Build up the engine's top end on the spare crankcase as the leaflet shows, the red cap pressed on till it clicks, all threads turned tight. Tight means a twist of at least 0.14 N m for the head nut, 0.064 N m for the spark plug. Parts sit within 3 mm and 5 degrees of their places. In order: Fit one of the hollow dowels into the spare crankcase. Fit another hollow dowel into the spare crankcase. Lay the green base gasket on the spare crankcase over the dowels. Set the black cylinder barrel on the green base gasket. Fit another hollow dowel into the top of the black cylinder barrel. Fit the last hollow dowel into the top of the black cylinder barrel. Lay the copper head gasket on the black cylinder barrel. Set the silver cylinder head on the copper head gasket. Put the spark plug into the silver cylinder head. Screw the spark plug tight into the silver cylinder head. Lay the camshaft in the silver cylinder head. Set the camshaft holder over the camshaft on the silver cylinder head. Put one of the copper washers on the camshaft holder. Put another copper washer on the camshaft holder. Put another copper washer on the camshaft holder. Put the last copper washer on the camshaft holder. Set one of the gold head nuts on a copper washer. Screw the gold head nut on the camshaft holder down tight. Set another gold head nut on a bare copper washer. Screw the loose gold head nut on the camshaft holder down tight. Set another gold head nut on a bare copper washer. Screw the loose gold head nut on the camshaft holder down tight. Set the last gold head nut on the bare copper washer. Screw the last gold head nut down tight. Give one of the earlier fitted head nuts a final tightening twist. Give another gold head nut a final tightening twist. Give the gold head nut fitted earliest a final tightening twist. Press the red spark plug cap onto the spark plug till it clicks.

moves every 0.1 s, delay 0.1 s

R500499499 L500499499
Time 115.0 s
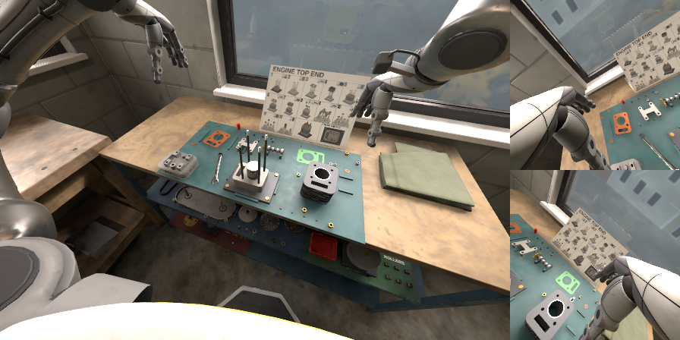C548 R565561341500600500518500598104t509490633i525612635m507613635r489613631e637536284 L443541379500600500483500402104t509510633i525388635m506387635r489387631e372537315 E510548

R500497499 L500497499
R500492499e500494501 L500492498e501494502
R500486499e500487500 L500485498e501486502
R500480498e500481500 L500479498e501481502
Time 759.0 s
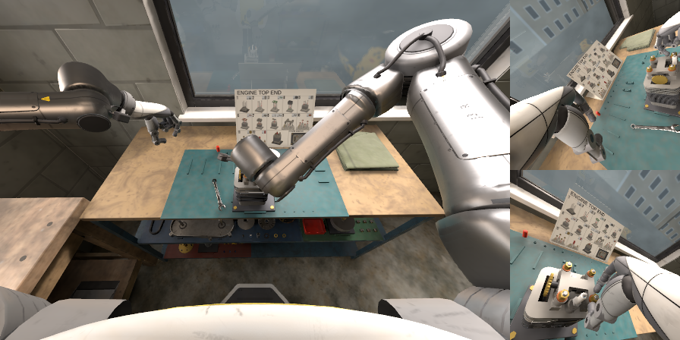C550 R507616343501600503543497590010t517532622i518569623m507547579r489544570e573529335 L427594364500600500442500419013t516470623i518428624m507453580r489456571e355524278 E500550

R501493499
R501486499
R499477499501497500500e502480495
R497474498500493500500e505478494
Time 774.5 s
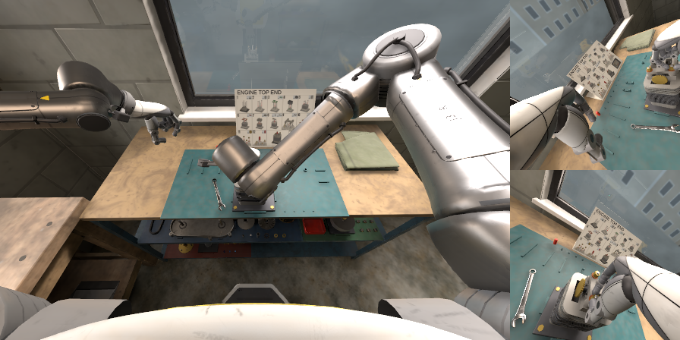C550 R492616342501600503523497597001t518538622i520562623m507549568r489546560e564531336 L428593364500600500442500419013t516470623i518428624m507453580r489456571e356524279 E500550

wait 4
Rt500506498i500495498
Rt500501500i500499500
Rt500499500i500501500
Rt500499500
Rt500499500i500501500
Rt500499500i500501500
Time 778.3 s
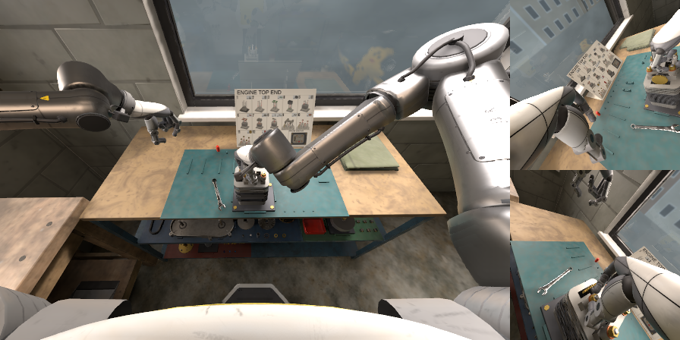C550 R491616342501600503448498586007t517534622i519567624m507547580r489543571e586530332 L427593364500600500442500419013t516470623i518428624m507453580r489456571e355524278 E500550

Rt501504500i500497500
Rt501505500i500495500
Rt501505500
Rt500500499i500495500
Rt500503499i500498499
Rt501507498i501494497m500500498r500500499
Rt501510497i502492496m500500496r500500497
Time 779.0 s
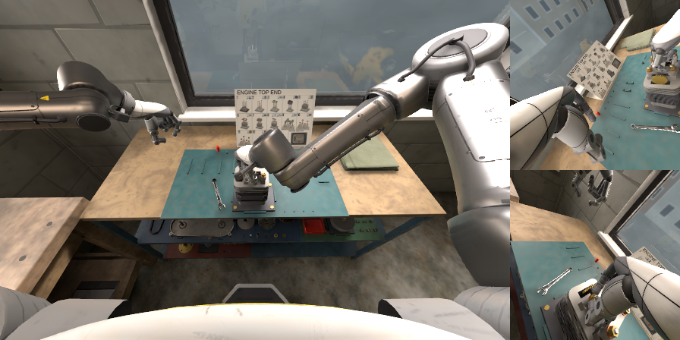C550 R491616342501600503448498585002t517537622i519563624m507547580r489543571e586530332 L427593364500600500442500419013t516470623i518428624m507453580r489456571e355524278 E500550

Rt501508497i501494497
Rt501506498i501496498m500500496r500500497
Rm500500497r500500497
Rm500500497r500500497
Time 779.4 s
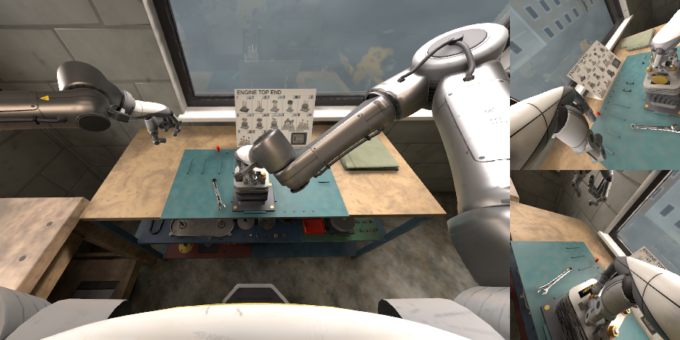C550 R491616342501600503448498585001t518538622i519563623m507547575r489543567e586530332 L427593364500600500442500419013t516470623i518428624m507453580r489456571e355524278 E500550

Rm500500497r500500497
hold
Rm500500497r500501497
hold
hold
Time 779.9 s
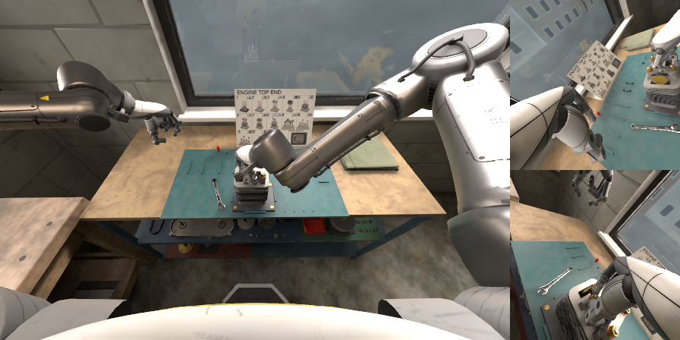C550 R491616342501600503448498585001t518538622i519563623m507547571r489544563e586530332 L427593364500600500442500419013t516470623i518428624m507453580r489456571e355524278 E500550

Rm500501498r500502499
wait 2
R501499499500502500500
R501499499500507500500
R501499499500511500500
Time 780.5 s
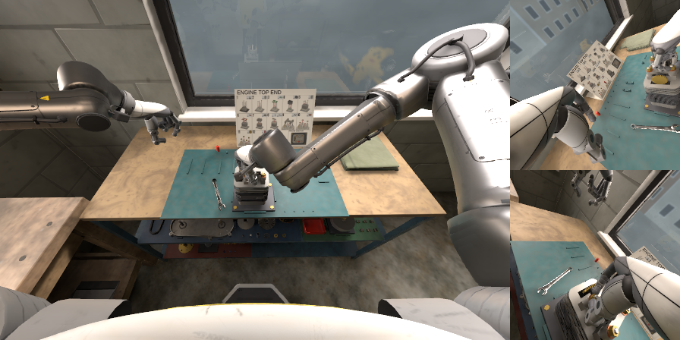C550 R491616342501600503450498587001t518538622i519563623m507548569r489546561e585530333 L427593364500600500442500419013t516470623i518428624m507453580r489456571e355524278 E500550

R500499499500513500500i500495498m500501500
R500499499500513500500r500500499
R501499499501513501500t501507498
R502500499501513500500t501506498
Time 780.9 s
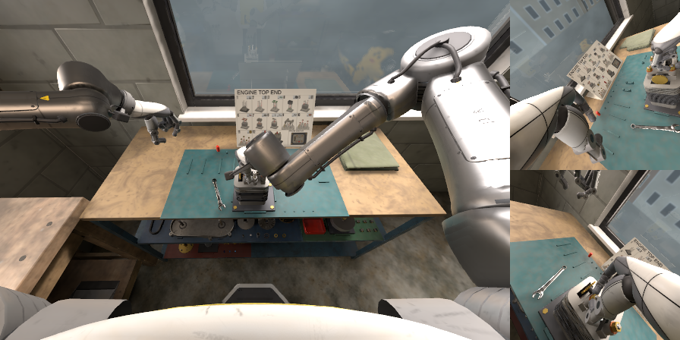C550 R491616342501600502467498594002t518538622i519563623m507549569r489546561e580532334 L427593364500600500442500419013t516470623i518428624m507453580r489456571e356524278 E500550

R502500499500512500500i501496498
R502499499500512500500t500505498
R502499499500510500500t500506498i501495498
Rt500505498i500496498
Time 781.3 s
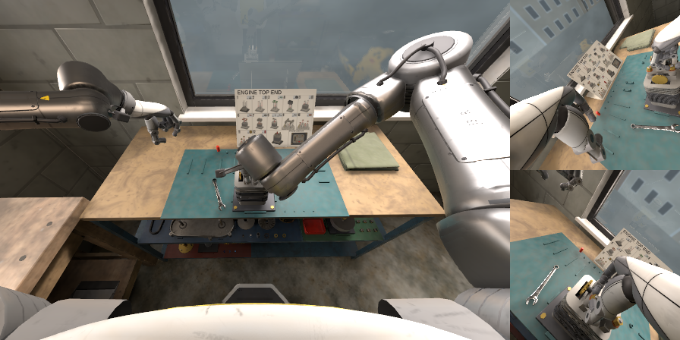C550 R492616342501600503484498599001t518538622i519563623m507549569r489546560e576533335 L428593364500600500442500419013t516470623i518428624m507453580r489456571e356524279 E500550

Rt500506498i500495498
Rt501507498i501494498
Rt500509497i501493497m500500499
Rt500504499i500496499e508519501
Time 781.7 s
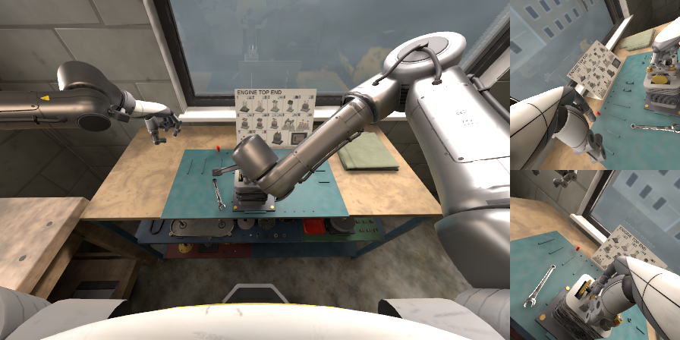C550 R492616342501600502487498599001t518538622i519562623m507549568r489546560e576533335 L428593364500600500442500419013t516470623i518428624m507453580r489456571e356524278 E500550

Rt500500499i499500500m500500501e514540501
R502500499t500499500i500501500m500500501e511539500
Rt500499500e505519500
Rt500499500i500501499
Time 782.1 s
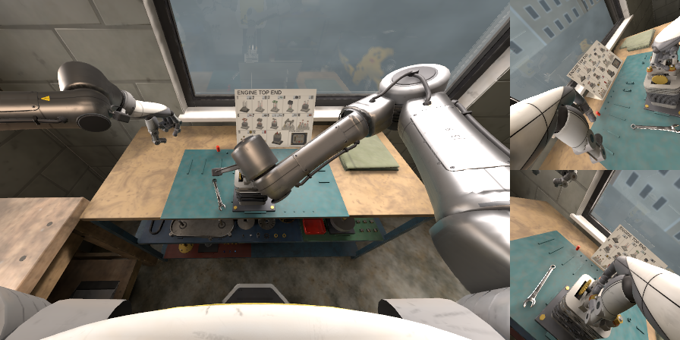C550 R491616342501600502487498599003t517537622i519564624m507549569r489546560e579546335 L428594364500600500442500419013t516470623i518428624m507453580r489456571e355524278 E500550

Rt500498500i500501500
Rt500498500i500502500
Ri500501500
hold
Rm500499504r500499503
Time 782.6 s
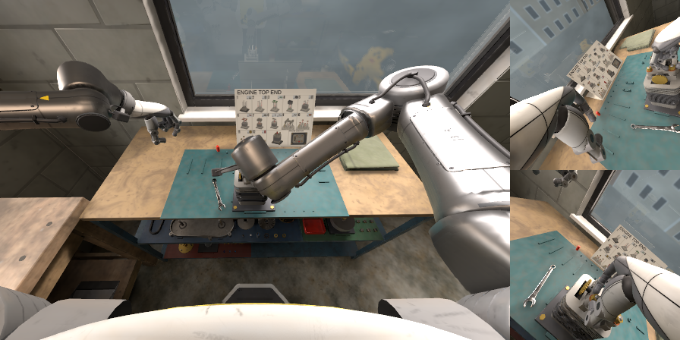C550 R491616342501600502487498599006t517535622i519566624m507549569r489546560e579545335 L427593364500600500442500419013t516470623i518428624m507453580r489456571e355524278 E500550

Ri500501500m500498507r500498506
Rm500498508r500497507
Rm500500506r500498507
Rm500500504
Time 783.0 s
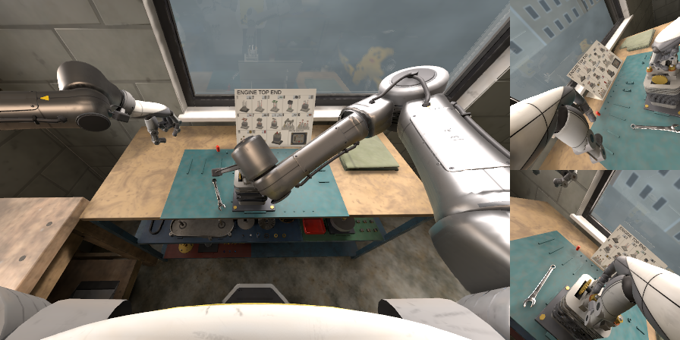C550 R491616342501600502487498599006t517535622i519567624m507547577r489543568e579545335 L427593364500600500442500419013t516470623i518428624m507453580r489456571e355524278 E500550

R501495499t499498500i499502500r500500503
R501489499m500500502
R501481500
R502474501500498500500t500499500r500500501
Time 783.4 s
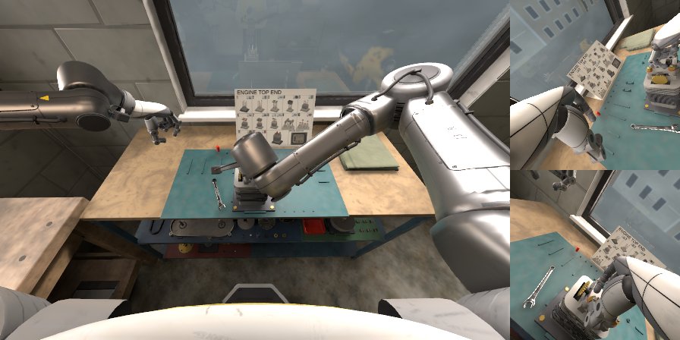C550 R491612342501600502487498599009t517533622i518569624m507547580r489543571e579543335 L427593364500600500442500419013t516470623i518428624m507453580r489456571e355524278 E500550

R502475511501490501500
R502485525501479501500e528487490
R502496533500473501500e532493489
R503505532500474502500
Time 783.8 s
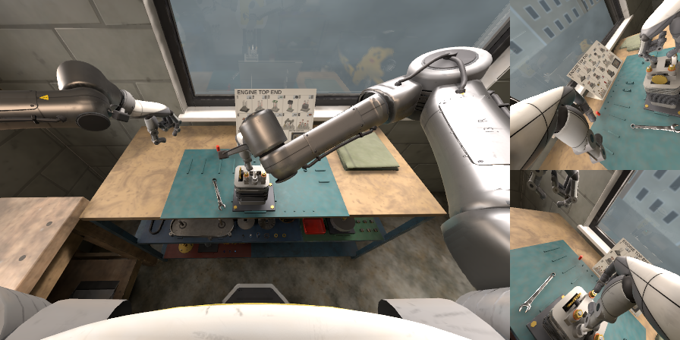C550 R491605351500600503462497593009t517532622i518569624m507547580r489543571e589536332 L428593364500600500442500419013t516470623i518428624m507453580r489456571e356524279 E500550

R502510523501481502500
R502514510
R501512502500498501500
hold
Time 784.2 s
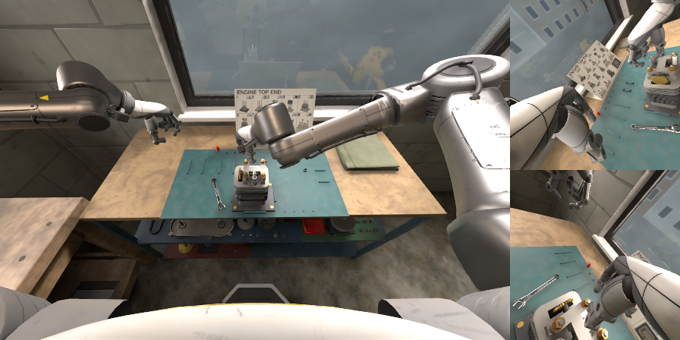C550 R491610357498600503447497585009t517532622i518569624m507547580r489543571e594540330 L427593364500600500442500419013t516470623i518428624m507453580r489456571e355524278 E500550

hold
hold
hold
hold
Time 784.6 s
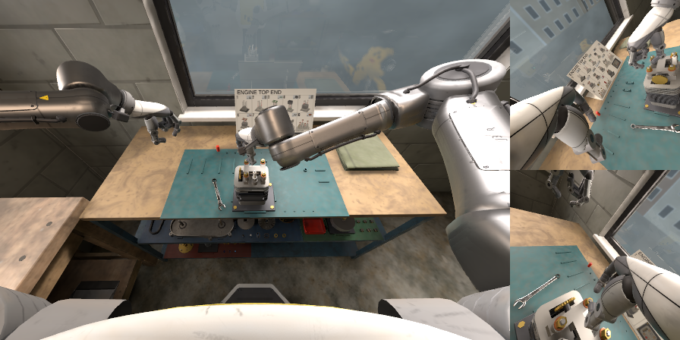C550 R491610358498600503447497585009t517532622i518569624m507547580r489543571e594541330 L427593364500600500442500419013t516470623i518428624m507453580r489456571e355524278 E500550

R501505499500499500500
R501510499501498500500
R501512499
R501510499
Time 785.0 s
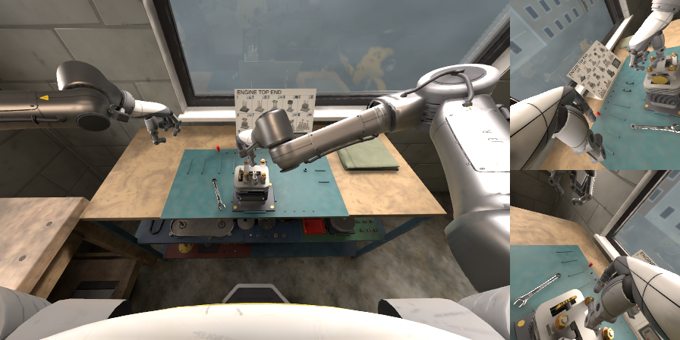C550 R492614358498600503446496584009t517532622i518569624m507547580r489543571e594544331 L427593364500600500442500419013t516470623i518428624m507453580r489456571e355524278 E500550

R501505498
hold
hold
Rt500502500i500498500
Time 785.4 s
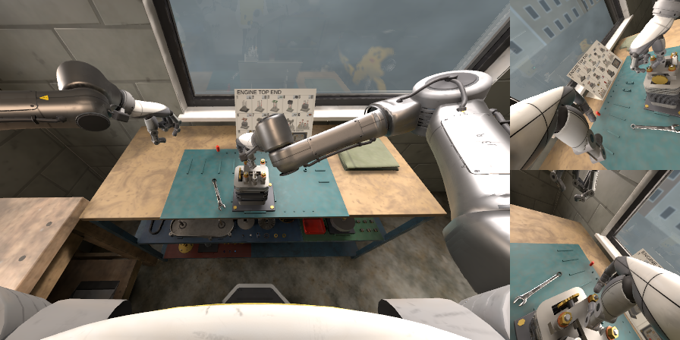C550 R491616357498600504446496584009t517532622i518569624m507547580r489543571e594545331 L427593364500600500442500419013t516470623i518428624m507453580r489456571e355524278 E500550

Rt501505500i501495500
hold
Rt501505500i501495500
Rt500503499i500497499r500500499
Rt500505498i500496498m500500497r500500497
